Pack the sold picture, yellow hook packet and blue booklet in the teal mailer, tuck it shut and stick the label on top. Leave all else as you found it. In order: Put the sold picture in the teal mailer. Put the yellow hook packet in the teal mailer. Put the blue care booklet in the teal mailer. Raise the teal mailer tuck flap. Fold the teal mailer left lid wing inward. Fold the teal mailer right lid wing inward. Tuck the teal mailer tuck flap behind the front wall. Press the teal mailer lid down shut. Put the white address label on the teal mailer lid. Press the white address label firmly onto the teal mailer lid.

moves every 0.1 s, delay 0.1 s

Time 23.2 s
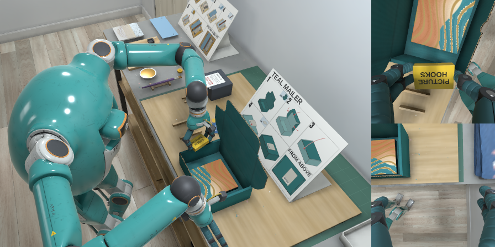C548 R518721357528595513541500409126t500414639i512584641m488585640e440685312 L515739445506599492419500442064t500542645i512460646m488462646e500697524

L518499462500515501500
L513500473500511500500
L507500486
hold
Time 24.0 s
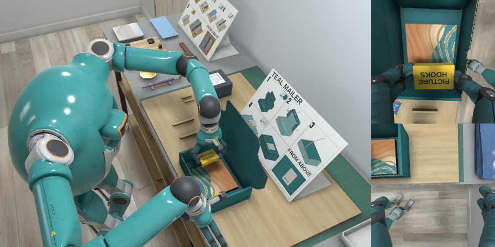C548 R518721357528595513541500409126t500414639i512584641m488585640e440685312 L522739429504600492409500459064t500542645i512460646m488462646e502695505

L502525503500504500500
L501528503500504500500
L501527502500503500500
L501522501
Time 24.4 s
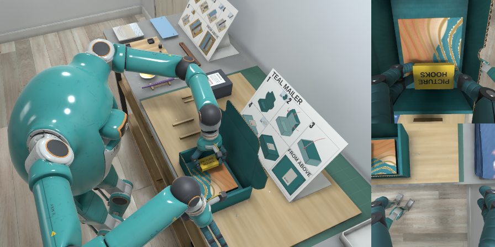C548 R518721357528595513541500409126t500414639i512584641m488585640e440685312 L523751431503600492407500464064t500542645i512460646m488462646e501702506

L500517501
L500513500
L500510500
L500507500
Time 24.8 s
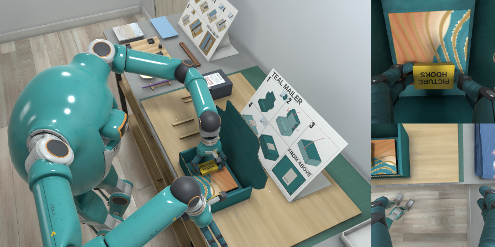C548 R518721357528595513541500409126t500414639i512584641m488585640e440685312 L523757431503600492406500465064t500542645i512460646m488462646e500705506

hold
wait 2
L500501500t500489499i500509499m500509499
L500502500t500499500i500501500m500501500
L500501500t500501500i500498500m500498500
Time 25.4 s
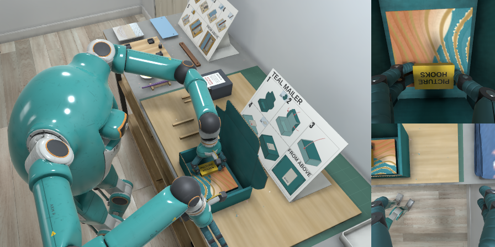C548 R518721357528595513541500409126t500414639i512584641m488585640e440685312 L523758431503600492406500465064t500542645i512460646m488462646e500706506

L500498500t500502500i500497500m500497500
L500495500t500503500i500497500m500497500
L500493500t500507500i500493500m500491500
L500488500e503491501
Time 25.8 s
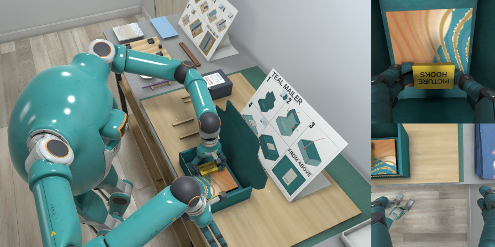C548 R518721357528595513541500409126t500414639i512584641m488585640e440685312 L523758431503600492406500465070t500545645i512457646m488459646e500705506

L500482501t500504500e503487501
L498473502
L493465502
L484467507
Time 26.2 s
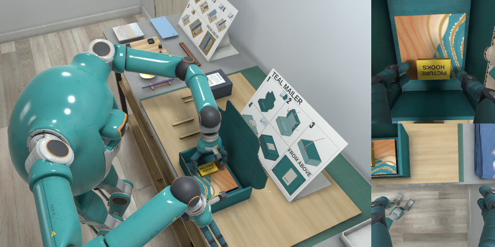C548 R518721357528595513541500409126t500414639i512584641m488585640e440685312 L523749431503600492406500465083t500551645i512451646m488451646e501700507

L479473510
L485485508
L494495503
L499500500
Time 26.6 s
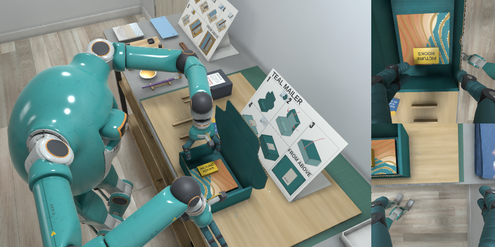C548 R518721357528595513541500409126t500414639i512584641m488585640e440685312 L516738434504600492406501465083t500551645i512451646m488451646e502696511

hold
hold
Lt500504501i500496501m500496501
Lt500511502i500488502m500488502
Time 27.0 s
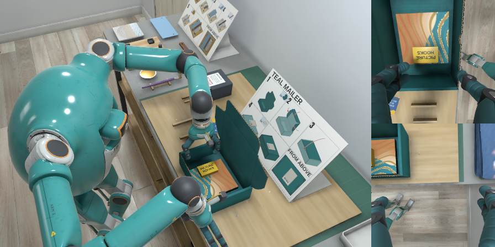C548 R518721357528595513541500409126t500414639i512584641m488585640e440685312 L516738434503600492406500465085t500552646i512450647m488450647e502696511

Lt500519501i500481501m500481501
Lt500517499i500481499m500481499
Lt500511499i500487498
Lt500507499i500494499
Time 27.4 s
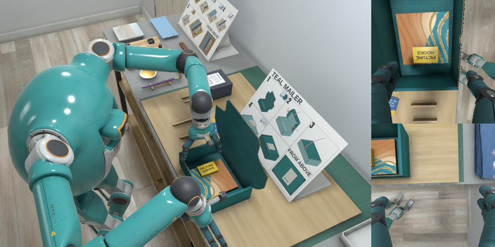C548 R518721357528595513541500409126t500414639i512584641m488585640e440685312 L516738434503600492406500465123t500570646i512430647m488430647e502696511

hold
Lm500499500
L499500502t500496500i500505500m500504500
L495499511501501499500t500488500i500512500m500512500
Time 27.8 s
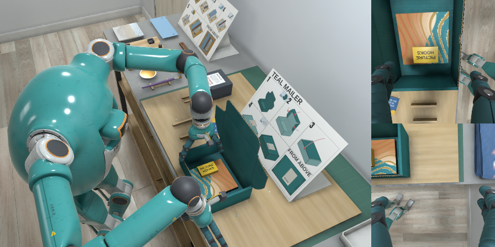C548 R518721357528595513541500409126t500414639i512584641m488585640e440685312 L516738435503600492406500465126t500574646i512427647m488427647e502696511

L490499523503502498500i500511500
L485499535504503498500t500491499i500511499m500511499
L482499543504503498500t500493499i500511499m500511499e494494537
L482499547504503498500t500494500i500511500m500512500e492483543
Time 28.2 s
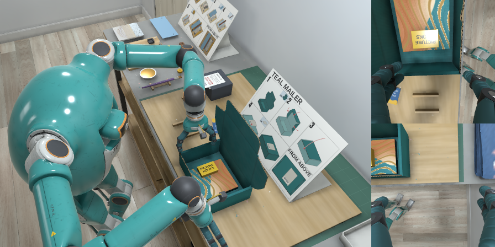C548 R518721357528595513541500409126t500414639i512584641m488585640e440685312 L511738446506600496405504468104t500562646i512441647m488441647e501696519

L484500548504504499500t500494500i500513500m500513500e488482544
L488499549503505500500t500493500i500513496m500513495
L493499550502506502500t500492499i500511493m500509495
L499500550501507503500t500491500m500505495
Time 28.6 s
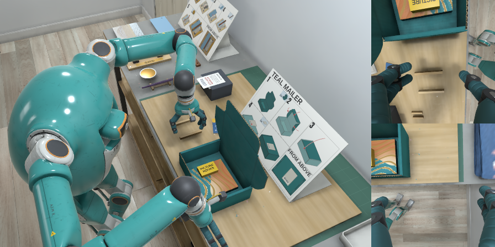C548 R518721357528595513541500409126t500414639i512584641m488585640e440685312 L504738470508600500403507476076t500553646i512459643m488459643e493689543

L505500549499508504500t500491498
L513503547499508504500t500490494
L523506542500508504500t500499501i500503500m500503499
L534510531500507503500t500489501i500509499m500509498
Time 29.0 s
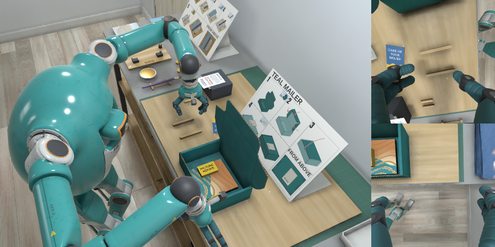C548 R518721357528595513541500409126t500414639i512584641m488585640e440685312 L509739491502600499401502488064t500542642i512462640m488461640e481687560

L542514519500506502500t500497498i500501500m500501500
L546517511501505501500t500491496i500503500m500503500
L546516506502504500500t500489495i500505499m500506499
L537513504502503499500t500503497i500496500m500496500
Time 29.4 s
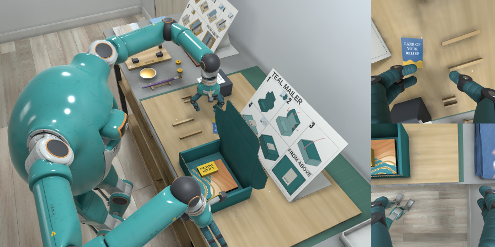C548 R518721357528595513541500409126t500414639i512584641m488585640e440685312 L528745497499600499400499495049t500533641i512467639m488467640e484691556

L526509502501502499500i500494501
L514505501
L505501500500501499500t500504500
hold
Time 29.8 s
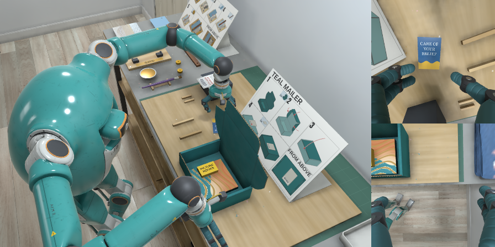C548 R518721357528595513541500409126t500414639i512584641m488585640e440685312 L535748498500600500400500497060t500539639i512462640m488462640e486693553

hold
L501507497e502500498
L503516494500499500500
L504523492
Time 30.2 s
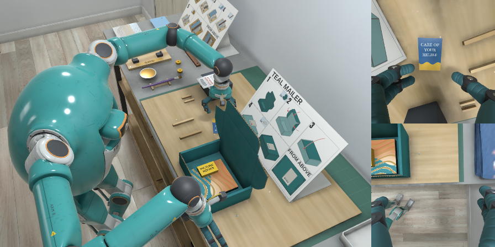C548 R518721357528595513541500409126t500414639i512584641m488585640e440685312 L536750497500600500400500498062t500540639i512461640m488461640e486693553

L505525492500499500500
L503524495
L502520497
L501516498
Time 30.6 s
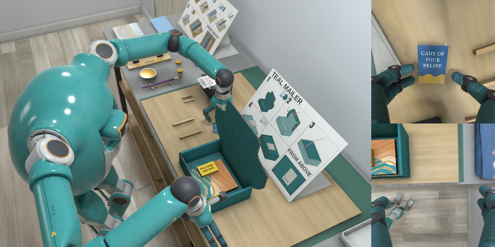C548 R518721357528595513541500409126t500414639i512584641m488585640e440685312 L538760494500600500400500496062t500540639i512461640m488461640e488698550

L500514499
L499510500
L500507500
L500504500
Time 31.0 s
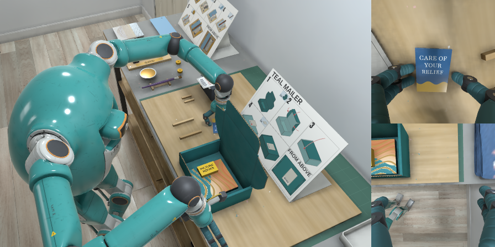C548 R518721357528595513541500409126t500414639i512584641m488585640e440685312 L538765494500600500400500496062t500540639i512462640m488461640e488701549

Li500499500
hold
hold
L500505500t500498498i500503494m500504494
L500508500t500495493i500504493m500505493
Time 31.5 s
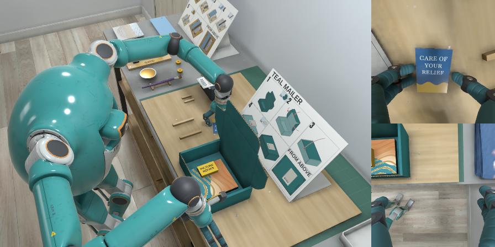C548 R518721357528595513541500409126t500414639i512584641m488585640e440685312 L538766494500600500400500496060t500540638i512463638m488462638e488701549

L500509500i500505493m500505493
Li500505496m500505496
Lt500497498i500500499m500500499
L500501501t500499505i500501501m500501501
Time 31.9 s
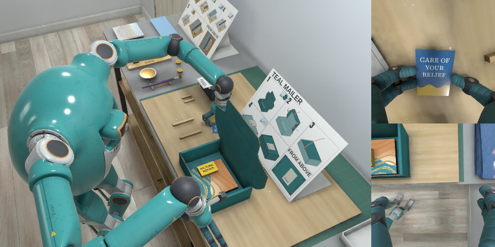C548 R518721357528595513541500409126t500414639i512584641m488585640e440685312 L538767494500600500400500496052t500537631i512467632m488468632e488702548

Lt500498506i500502501m500502501
Lt500498505i500503500
Lt500496499i500504497m500504497
hold
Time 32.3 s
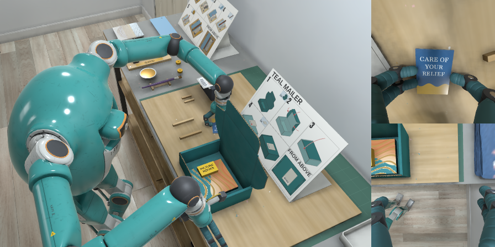C548 R518721356528595513541500409126t500414639i512584641m488585640e440685312 L538766494499600500400499496050t500536635i512469632m488469632e488702548

Li500503498
L500500501t500496499
L500496501
L500492500
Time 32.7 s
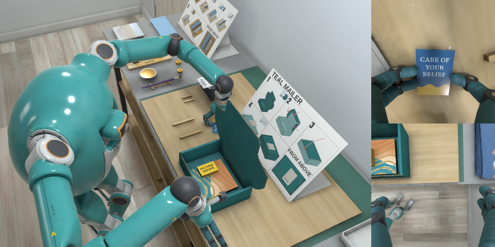C548 R518721357528595513541500409126t500414639i512584641m488585640e440685312 L538766494500600500400500496049t500535634i512469631m488469630e488702549

L500488501501500499500t500496498i500504500m500503500
L498478505502500496500
L495469509503499492500
L492464512504499489500i500504499e490476518
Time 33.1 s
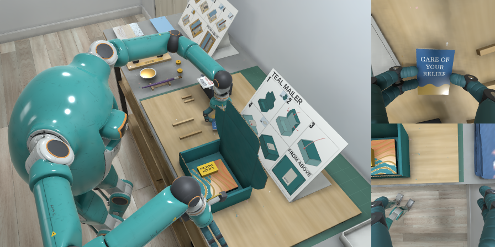C548 R518721357528595513541500409126t500414639i512584641m488585640e440685312 L537759495504600502400504496049t500535633i512469631m488469631e487699550

L489462513505499489500
L482463511504498492500
L472468506501498496500
L463478497498497503500
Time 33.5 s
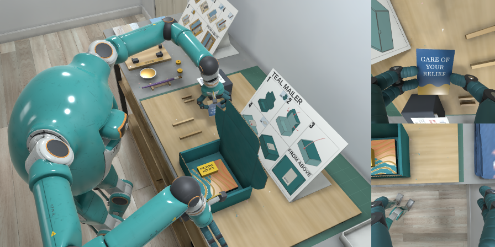C548 R518721357528595513541500409126t500414639i512584641m488585640e440685312 L531743500518598508402519495049t500535633i512469631m488469631e482689558

L457487489496496509500
L457493480495495511500
L461497471495495511500
L474499460497495509500e521505476
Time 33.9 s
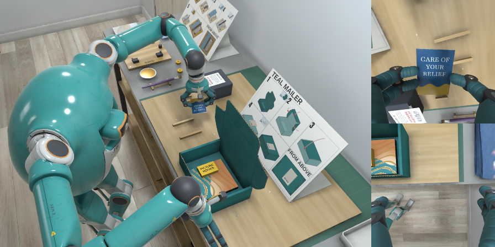C548 R518721357528595513541500409126t500414639i512584641m488585640e440685312 L512738494508600503401508488049t500535633i512469631m488469631e479685561

L486500452498495506500
L496500449499495503500
L502502448499495501500
L506502448499495500500
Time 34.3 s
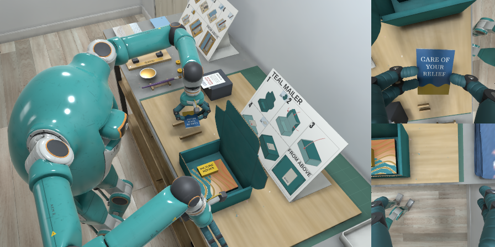C548 R518721357528595513541500409126t500414639i512584641m488585640e440685312 L507738473500600500402500480049t500535633i512469631m488469631e490689548

L507502449500495500500
L510501450500496499500
L514502450500496499500
L517502451500495499500
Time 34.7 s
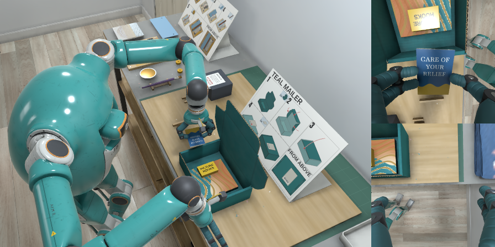C548 R518721357528595512541500409126t500414639i512584641m488585640e440685312 L511738451500600500404500473049t500535633i512469631m488469631e500691526

L519502452499495499500
L522501453499495499500
L525501454500495499500e500493451
L526501455500495499500e496491450
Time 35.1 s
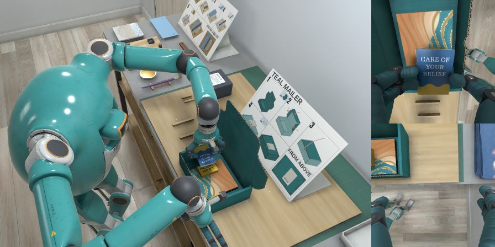C548 R518721357528595512541500409126t500414639i512584641m488585640e440685312 L520739430500600500406500466049t500535633i512469631m488469631e503691504

L525501457499495499500
L521500465499497499500
L516501476499498499500
L509500488
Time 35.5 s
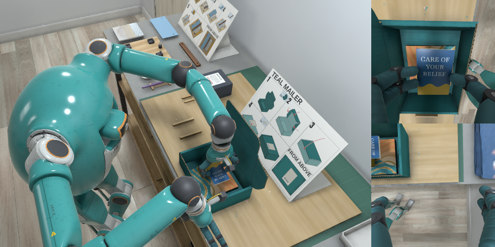C548 R518721356528595513541500409126t500414639i512584641m488585640e440685312 L530739413499600500408499460049t500535633i512469631m488469631e500688482

L503500496
hold
hold
L500509502
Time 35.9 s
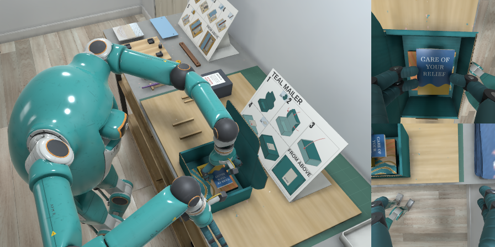C548 R518721357528595513541500409126t500414639i512584641m488585640e440685312 L531740411500600500409500459049t500535633i512469631m488469631e498687478

L499518503
L499527505
L499531505
L498531504
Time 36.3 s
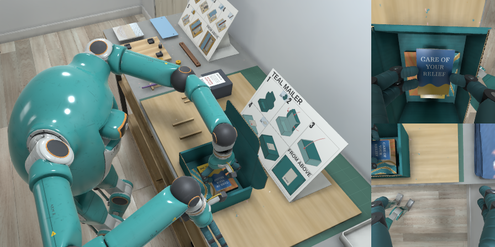C548 R518721357528595513541500409126t500414639i512584641m488585640e440685312 L531748413500600500409500459049t500535633i512469631m488469631e499692479

L498526503
L499520502
L500515501
L500511500
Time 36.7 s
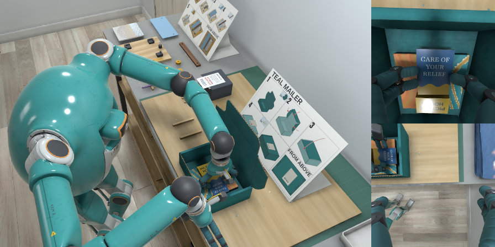C548 R518721357528595513541500409126t500414639i512584641m488585640e440685312 L531760414500600500409500459049t500535633i512469631m488469631e498699481

L500508500
hold
hold
hold
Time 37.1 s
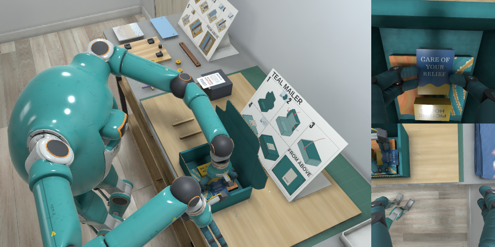C548 R518721357528595513541500409126t500414639i512584641m488585640e440685312 L531762414500600500409500459049t500535633i512469631m488469631e498700481

L500499500t500498500i500502499m500502500
L500498500t500500499i500501500m500500501
L500497500t500502502i500498500m500498500
L500496500t500503504i500497502m500496502e501494500
L500496500t500505506i500491508m500492508
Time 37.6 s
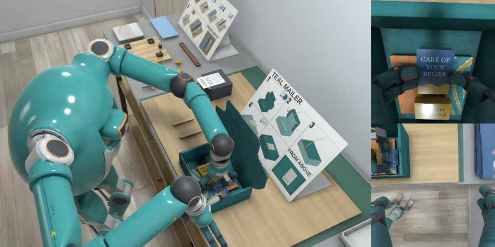C548 R518721357528595513541500409126t500414639i512584641m488585640e440685312 L531761414500600500409500459051t500537634i512469631m488469632e498699481

L501496500t500505507i500493509m500494509
L500496500i500496507m500496507
L500493500i500497504m500497504
L500486500t500501501
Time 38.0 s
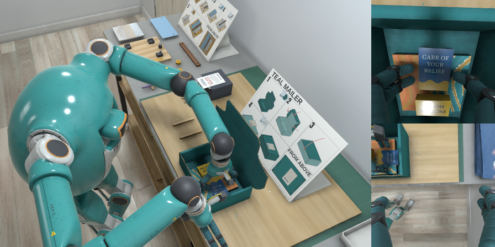C548 R518721357528595513541500409126t500414639i512584641m488585640e440685312 L531759414500600500409500459065t500542642i512461641m488461641e498698481

L500478500t500500499
L498469499i500500501
L495465499t500499499
L486467498
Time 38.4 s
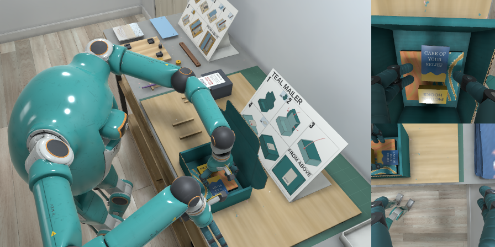C548 R518721357528595513541500409126t500414639i512584641m488585640e440685312 L530750414500600500409500459067t500543642i512459642m488459642e499694481

L474474496
L467479495e502489503
L468483495
L480490497
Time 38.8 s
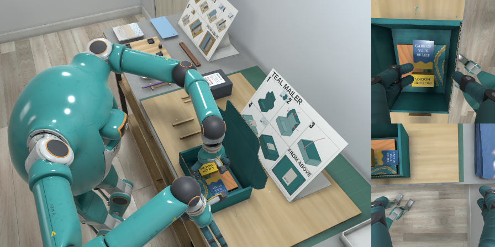C548 R518721357528595513541500409126t500414639i512584641m488585640e440685312 L521737412501600499409500460066t500542641i512459643m488459642e500688483

L493497499
hold
hold
hold
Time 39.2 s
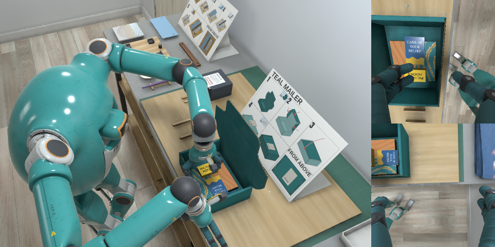C548 R518721357528595513541500409126t500414639i512584641m488585640e440685312 L516735411500600500409500459066t500542641i512459643m488459642e500687484

B499498502
B498495505
B498491509
B497487512
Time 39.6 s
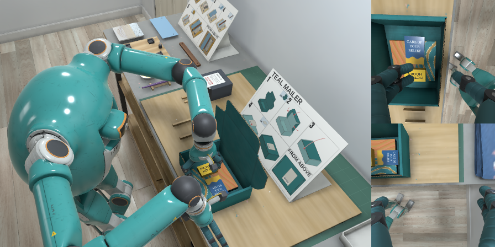C548 R518721357528595513542500409126t500414639i512584641m488585640e440685312 L515735412500600500409500459066t500542641i512459643m488459642e499687483

B496483515
B495479519
L499500499 B495476522
B494474524
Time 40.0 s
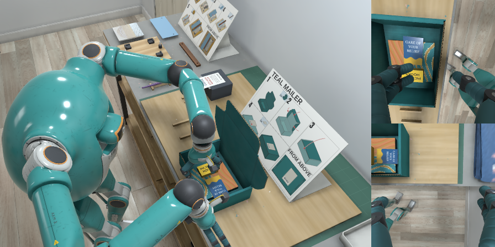C548 R520721355527595514546500411126t500414639i512584641m488585640e445685305 L514735409500600500411500454066t500542641i512459643m488459642e494687480

B493471527
B493469529
B493467531
B492465533
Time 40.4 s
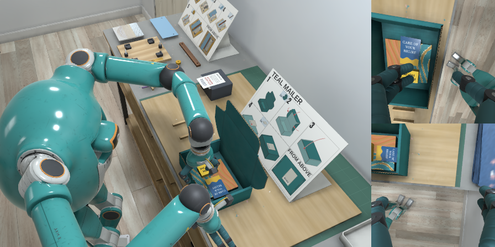C548 R523721353526595516553500415126t500414639i512584641m488585640e451685298 L513735407500600500415500448066t500542641i512459643m488459642e488687476

B492463535
B492462535
B492461535
B491461535
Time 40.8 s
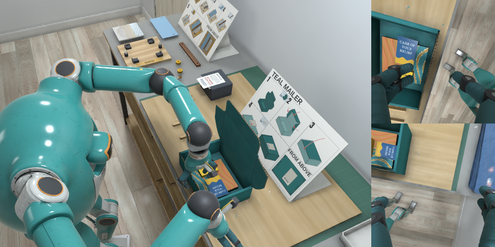C548 R527721350524595519561500421126t500414639i512584641m488585640e461685289 L511735403500600500421500439066t500542641i512459643m488459642e480687469

B491462535
B492463535
B492463534
B492464533
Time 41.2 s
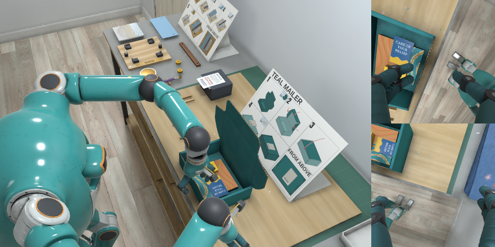C548 R532721347522595522570500429126t500414639i512584641m488585640e475685278 L510735398500600500429500430066t500542641i512459643m488459642e470687459

B493466532
B493469530
B493471527
B494474524
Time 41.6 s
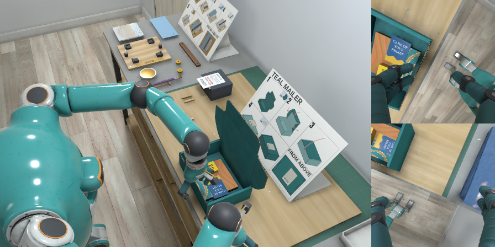C548 R536721346520595523576500435126t500414639i512584641m488585640e484685273 L510735394500600500435500424066t500542641i512459643m488459642e465687453

B495476522
B495479519
B496483516
B497487512
